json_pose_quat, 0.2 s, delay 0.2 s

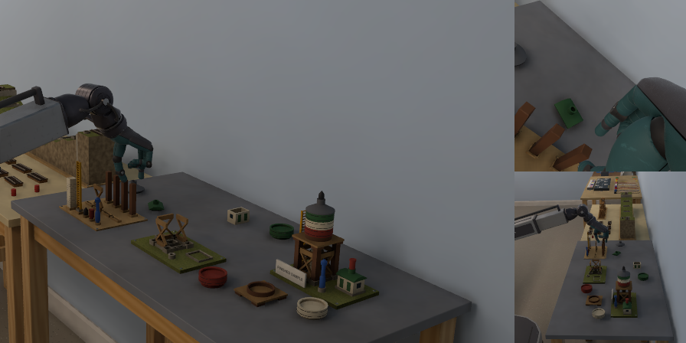R 776 2 109, 0 0 -100, 99 -11 0, 15, tips 15 24 122, 15 71 123, 6 36 87, -8 31 78, -18 32 70. Base. Camera -337 -1490 678, 69 67 -28, 70 -71 5
{"arm": {"position": [0.776, 0.002, 0.109], "rotation": [0.001, -0.744, -0.668, 0.000], "gripper": 0.015, "thumb": [0.015, 0.024, 0.122], "index": [0.015, 0.071, 0.123], "middle": [0.006, 0.036, 0.087], "ring": [-0.008, 0.031, 0.078], "little": [-0.018, 0.032, 0.070]}, "base": [0.000, 0.000, 0.000]}

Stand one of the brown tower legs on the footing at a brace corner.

{"arm": {"position": [0.776, 0.002, 0.102], "gripper": 0.010, "thumb": [0.015, 0.028, 0.122], "index": [0.015, 0.068, 0.123], "middle": [0.006, 0.036, 0.086], "ring": [-0.008, 0.031, 0.077], "little": [-0.018, 0.033, 0.070]}}
